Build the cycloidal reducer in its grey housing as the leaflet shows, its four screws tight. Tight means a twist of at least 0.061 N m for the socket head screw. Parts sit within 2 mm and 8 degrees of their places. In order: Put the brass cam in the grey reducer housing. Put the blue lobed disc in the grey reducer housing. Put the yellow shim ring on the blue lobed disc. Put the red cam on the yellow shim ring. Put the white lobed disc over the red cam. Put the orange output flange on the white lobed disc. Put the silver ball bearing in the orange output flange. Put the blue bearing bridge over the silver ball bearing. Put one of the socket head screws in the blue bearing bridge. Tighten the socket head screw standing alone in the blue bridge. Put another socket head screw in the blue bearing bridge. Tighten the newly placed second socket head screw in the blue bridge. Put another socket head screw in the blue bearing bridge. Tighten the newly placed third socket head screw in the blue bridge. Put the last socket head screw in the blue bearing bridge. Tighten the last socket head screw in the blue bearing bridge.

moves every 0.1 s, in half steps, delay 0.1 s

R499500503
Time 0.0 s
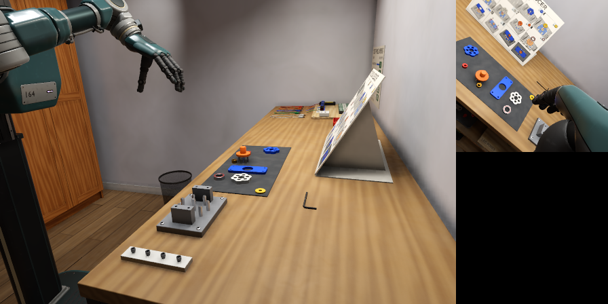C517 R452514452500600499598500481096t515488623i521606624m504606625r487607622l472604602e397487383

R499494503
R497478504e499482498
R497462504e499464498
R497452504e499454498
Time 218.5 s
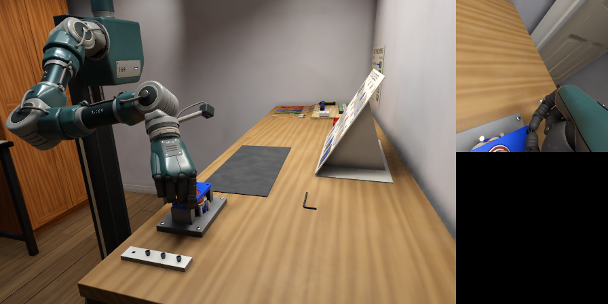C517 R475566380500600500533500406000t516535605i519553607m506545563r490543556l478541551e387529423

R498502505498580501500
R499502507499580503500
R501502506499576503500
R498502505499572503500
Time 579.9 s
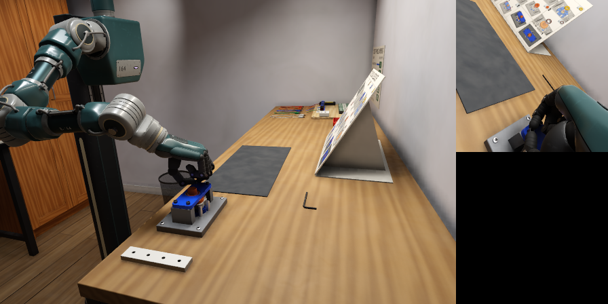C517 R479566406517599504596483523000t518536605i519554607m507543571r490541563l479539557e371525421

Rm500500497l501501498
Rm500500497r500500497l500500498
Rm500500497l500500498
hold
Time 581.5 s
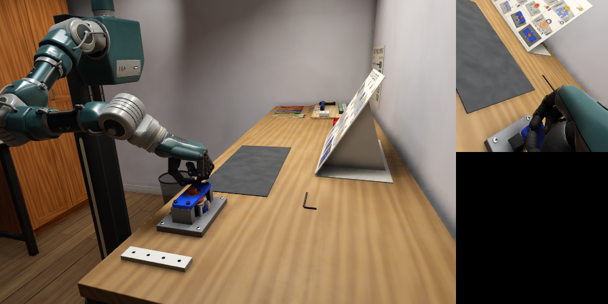C517 R478566406517599504596483523000t517536605i519555607m507545566r490541558l478541553e371525421

Rt497498500i504503500m500500503l501499502
Rt493500500i506499500r500500502
Rt492501500i507497500m500500502r500500502l500500501
Rt495502500i504496500l500500501
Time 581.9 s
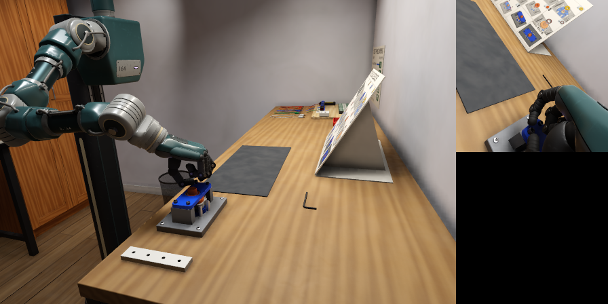C517 R478566406517599504596483523001t512535605i524558607m507545569r491541561l479540555e370525421

Rt500504500i500495499m500500502l500500501
Rt504506499i497494498r500500501
Rt505507498i495493497l500500501
Rt505504499r500500501
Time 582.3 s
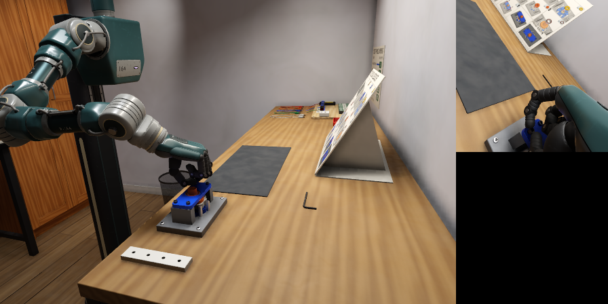C517 R478566406517599504596483523000t511539605i525552606m507544571r491541563l479540556e370525421

Ri497496498
Rt505503499m500500501
hold
Rt505504498
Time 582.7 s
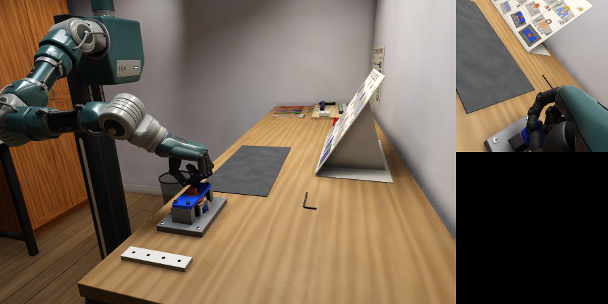C517 R479566406517598504596483523000t513539606i522553608m507544572r491541563l478540557e371525421

Rt506504497i498496497l501500501
Rr500500501
hold
Rt504505498i499495497
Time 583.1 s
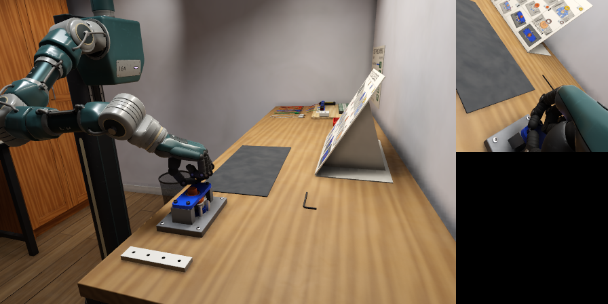C517 R478566406517599504596483523000t516538605i520554608m507544572r491540564l479540558e371525421

Rt502498501i499501500
Rt502497500i499504500
Rt501497500i500505500
Rt498498500i502503500
